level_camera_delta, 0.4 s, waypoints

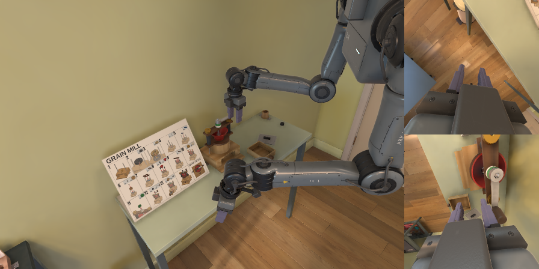R 98 662 1016, -1 100 1, -63 -2 77, 42. L -1 741 537, -25 97 5, 19 0 98, 34. Base. Camera 908, -5 59 80, 100 9 0

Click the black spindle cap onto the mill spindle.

R581526530500518500500 L500500500 B500500500
